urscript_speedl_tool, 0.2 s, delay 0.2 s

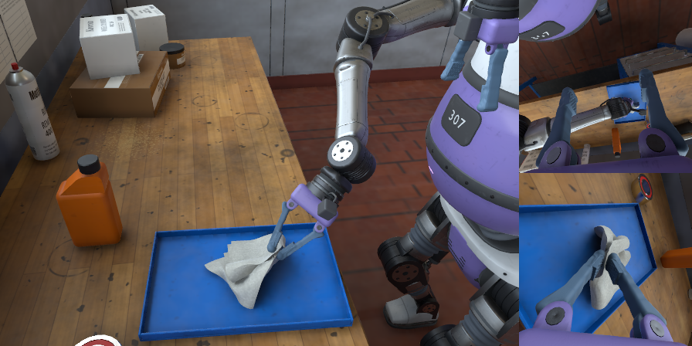R 34 570 527, -63 65 -43, -76 -41 50, 3. L 345 304 639, 0 100 0, 15 0 -99, 100. Camera 645, 0 60 80, 100 0 0

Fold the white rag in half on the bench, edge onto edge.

speedl(in_tool([-0.034, -0.095, 0.010, -0.10, 0.00, -0.09]), a=5) # right
rq_move(255) # right
speedl(in_tool([0.000, 0.000, 0.000, 0.00, 0.00, 0.00]), a=5) # left
rq_move(0) # left
